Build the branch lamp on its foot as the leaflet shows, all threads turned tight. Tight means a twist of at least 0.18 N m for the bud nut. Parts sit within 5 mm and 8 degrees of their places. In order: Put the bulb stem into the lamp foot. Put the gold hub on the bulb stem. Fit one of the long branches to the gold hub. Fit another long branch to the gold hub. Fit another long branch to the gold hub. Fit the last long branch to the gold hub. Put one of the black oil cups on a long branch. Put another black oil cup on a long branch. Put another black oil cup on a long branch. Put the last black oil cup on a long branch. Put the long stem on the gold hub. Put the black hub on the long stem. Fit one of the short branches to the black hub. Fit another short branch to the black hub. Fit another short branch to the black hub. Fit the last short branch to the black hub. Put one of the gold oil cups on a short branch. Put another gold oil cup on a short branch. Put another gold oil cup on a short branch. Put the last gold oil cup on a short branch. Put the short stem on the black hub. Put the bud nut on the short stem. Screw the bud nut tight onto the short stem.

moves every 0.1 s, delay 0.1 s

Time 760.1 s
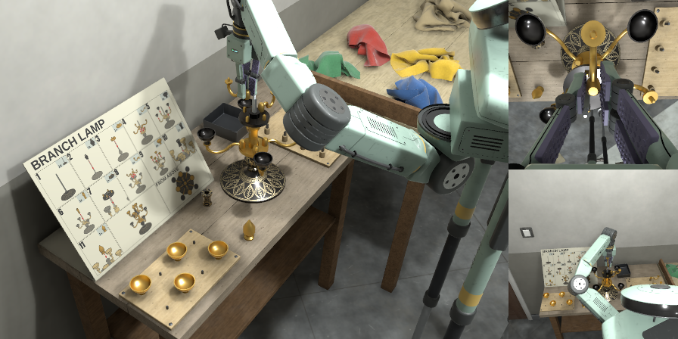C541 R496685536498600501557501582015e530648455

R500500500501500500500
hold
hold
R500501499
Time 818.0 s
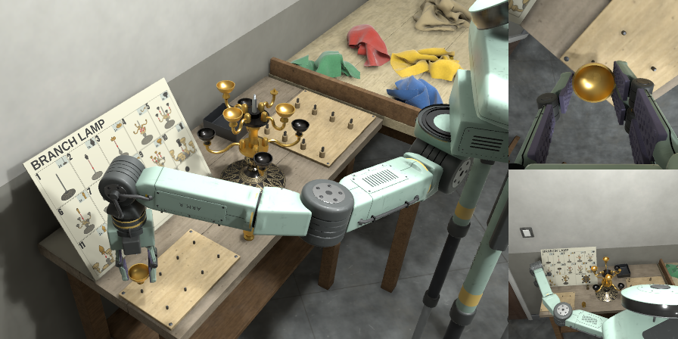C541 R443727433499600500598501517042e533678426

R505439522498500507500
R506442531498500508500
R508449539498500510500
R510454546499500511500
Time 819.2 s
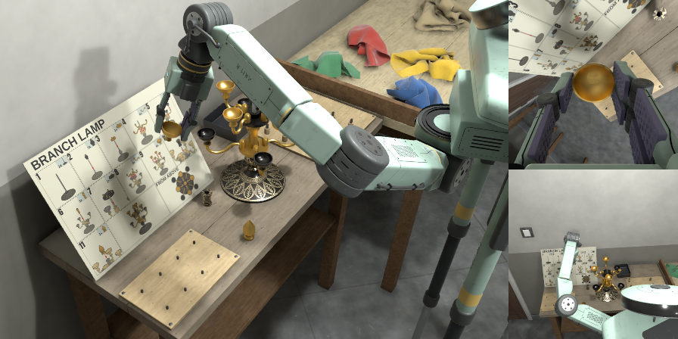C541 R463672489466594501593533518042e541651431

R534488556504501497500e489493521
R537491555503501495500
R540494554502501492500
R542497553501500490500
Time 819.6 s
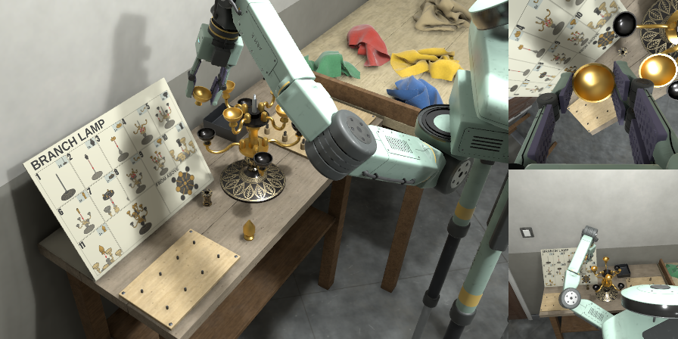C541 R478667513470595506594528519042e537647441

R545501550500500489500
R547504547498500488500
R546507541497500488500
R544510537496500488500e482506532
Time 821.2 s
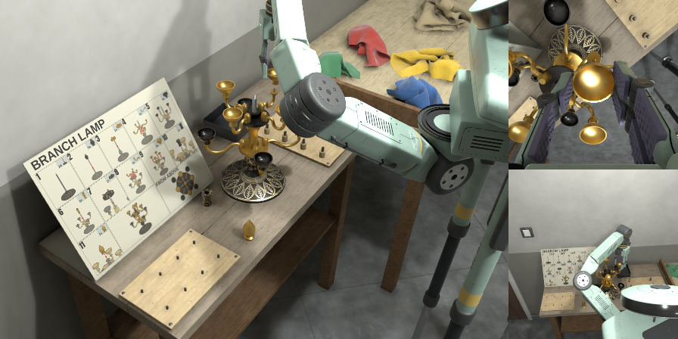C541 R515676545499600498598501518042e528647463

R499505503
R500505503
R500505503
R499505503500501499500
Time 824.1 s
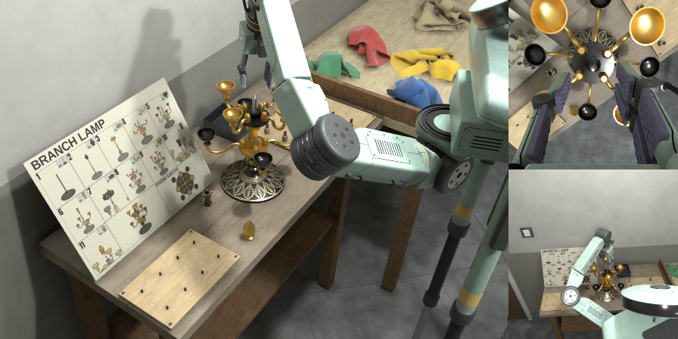C541 R499671521493597522595500530046e535659433

R469509443510494504500e523526458
R468516445510494504500e528525459
R470526450509495504500e524529466
R471538456508495503500e519539471
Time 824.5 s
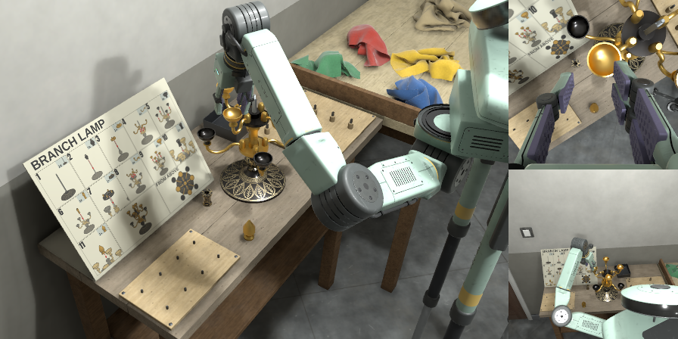C541 R488674501486593535593500537043e543667420

R476550470506496503500
R481558485503497502500
R488562500
R493562511500500501500
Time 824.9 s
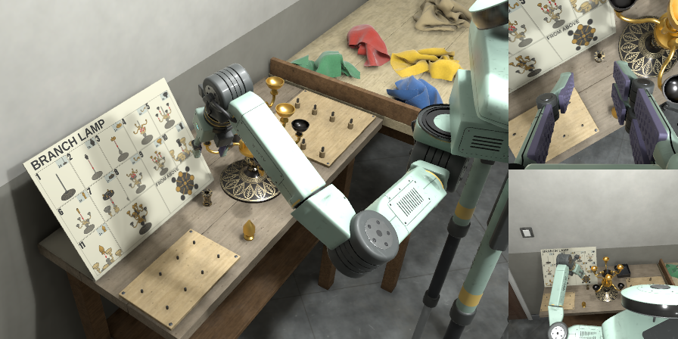C541 R477694487480588543590499543043e549685410

R498559519
R500552523
R502541522
R502532519
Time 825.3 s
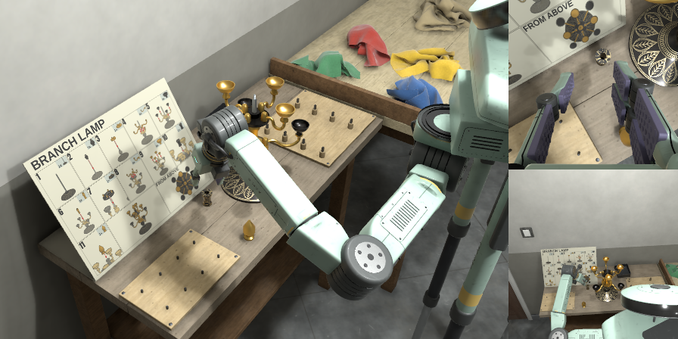C541 R475719493480588543590500543043e549698410

R502522513
R502514509
R501507504
hold
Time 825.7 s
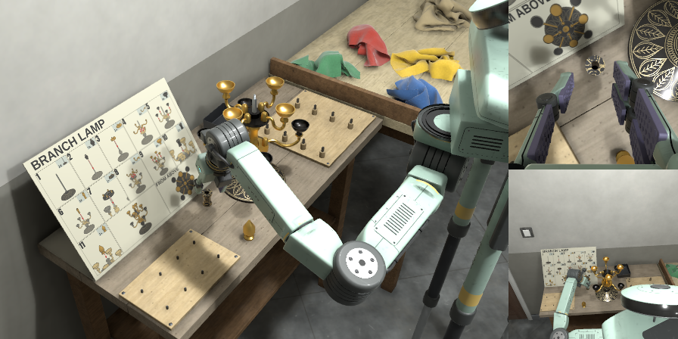C541 R476730500480588543590500543043e548703411

hold
R498506504
R497514508
R496521512
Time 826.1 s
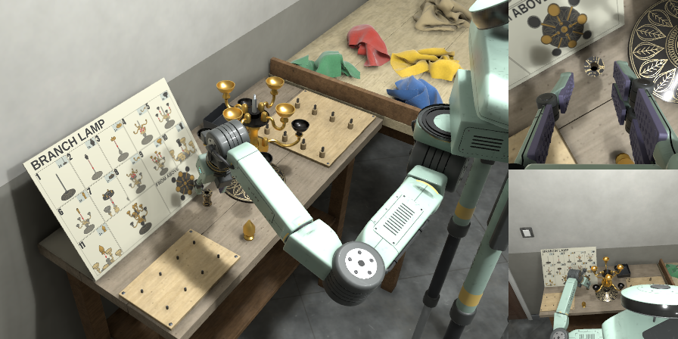C541 R476732501480588543590500543043e547704412

R495523512
R495520510
R496515506
R498508503
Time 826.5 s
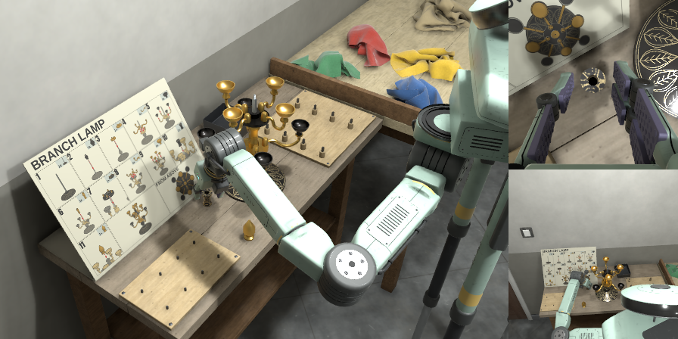C541 R474740505480588543590500543043e545707414

hold
hold
R501499500500500500471
hold
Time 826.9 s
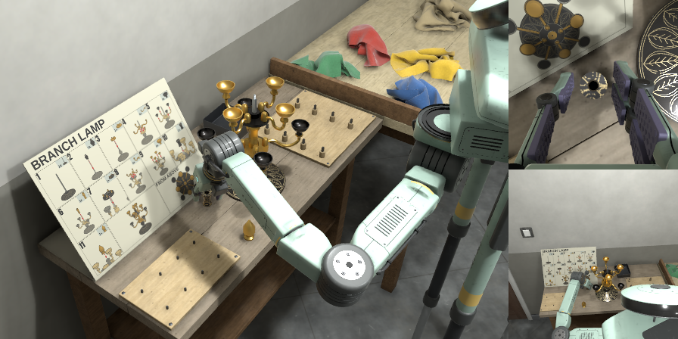C541 R473742506480588543590500543043e544708414

R500500500
hold
hold
hold
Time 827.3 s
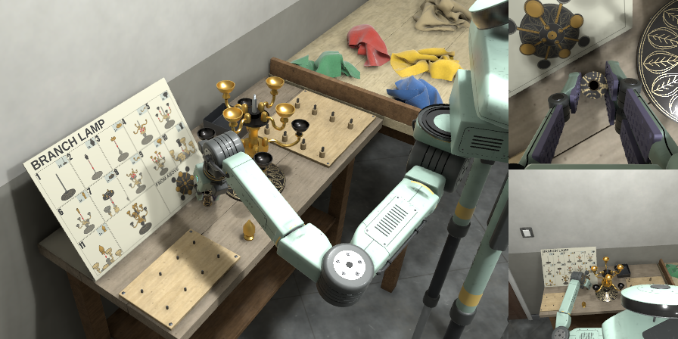C541 R473742506480588543590500543026e545708414

hold
hold
hold
hold
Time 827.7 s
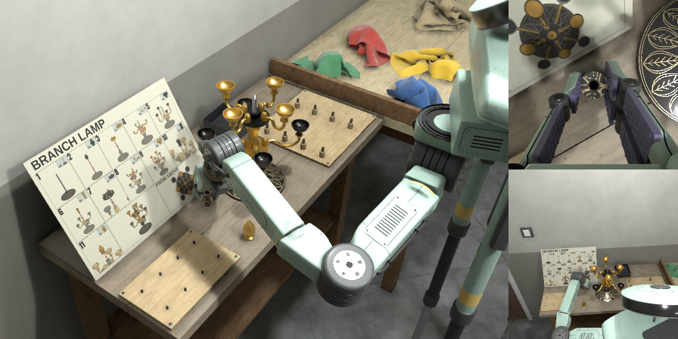C541 R473742506480588542590500543025e545708414

R500492500
R499482500
R495470496e494487503
R492461493
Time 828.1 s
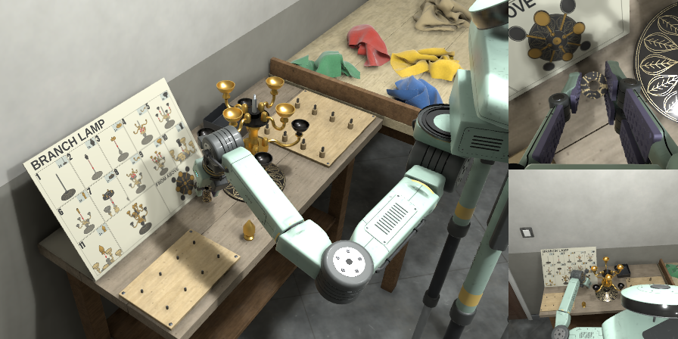C541 R473735506480588542590500543025e543705415

R489449490
R490443490
R492438491
R495436493
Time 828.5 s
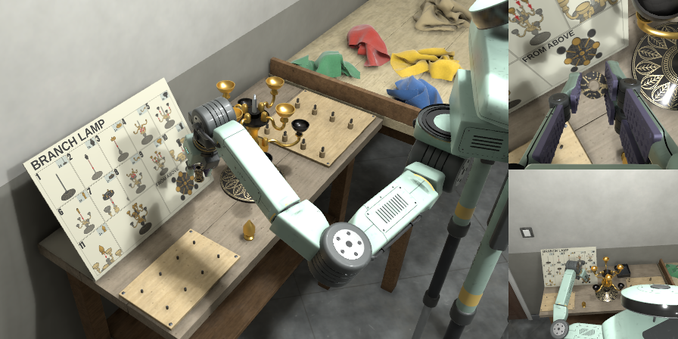C541 R469712501480588543590500543025e540692417

R501436497
R507436500
R514439505500500500500
R520442510
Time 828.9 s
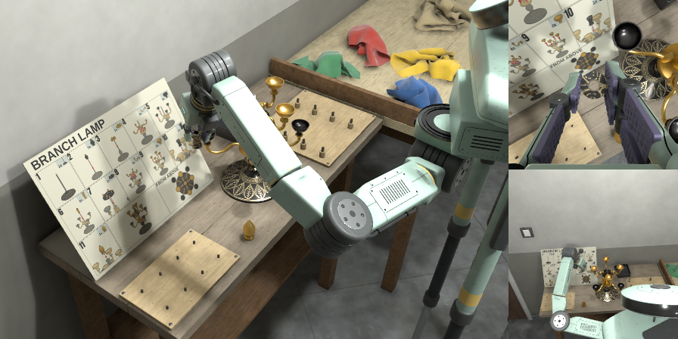C541 R470688501480588543590500543025e539680419

R528447517
R534453523
R539463530
R542472534
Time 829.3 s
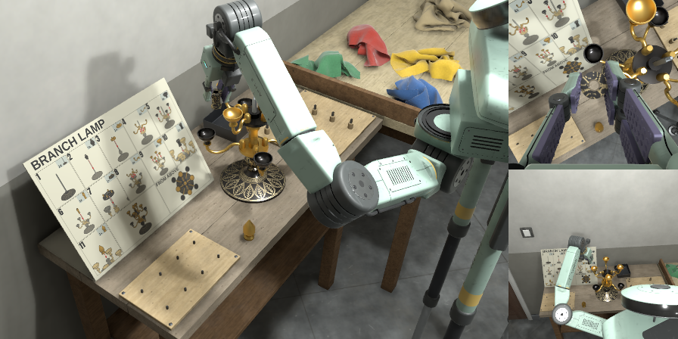C541 R485665510480588542590500543025e540663425

R542486536
R537499534
R528513527501501499500
R518521519
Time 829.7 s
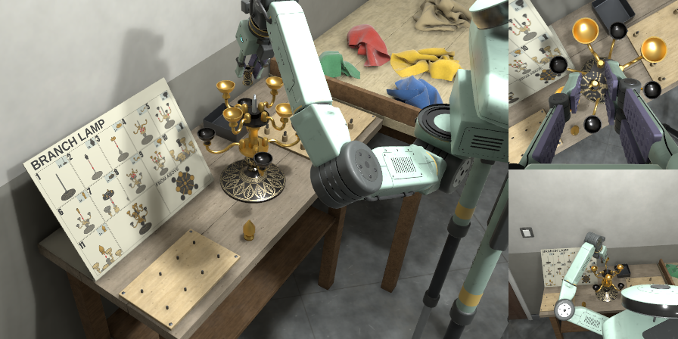C541 R501663524480588542590500543025e541658427

R509522509
R504517503
R501509500
R500503500
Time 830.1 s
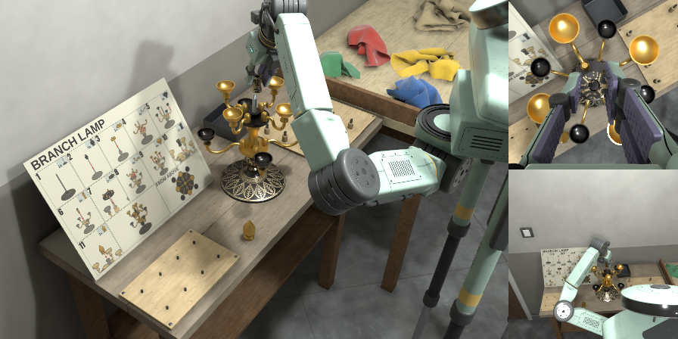C541 R503670527480588543591500542025e540661426

hold
hold
R499500501
R499502502
R498504503
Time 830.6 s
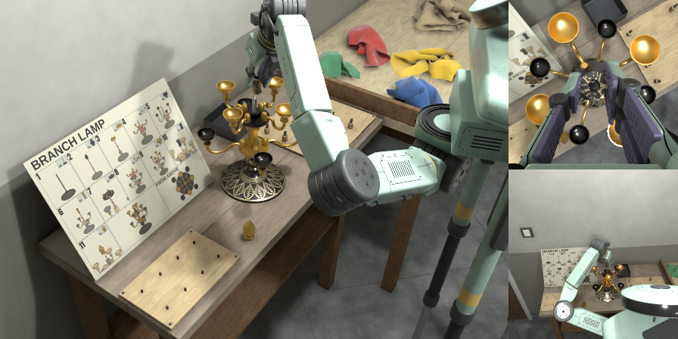C541 R503671527481588543591499542025e540661426

R498504504500500501500
R498504504
R498504503
R499505502
